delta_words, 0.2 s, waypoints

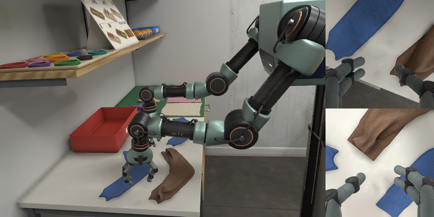R -78 559 1157, 7 99 -10, -44 -6 -90, 50, tips 0 -34 146, 12 33 147, -12 33 147. L -127 559 844, -12 98 17, 99 10 14, 52, tips 0 35 145, 12 -34 147, -12 -34 146. Base. Camera 630, -2 32 95, 100 7 0

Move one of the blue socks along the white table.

R right 1 tipaway 0 close 1t500500500i500500500m500500500 L right 1 up 1 near 1 open 1t500501500i500500500m500499500 B550497500
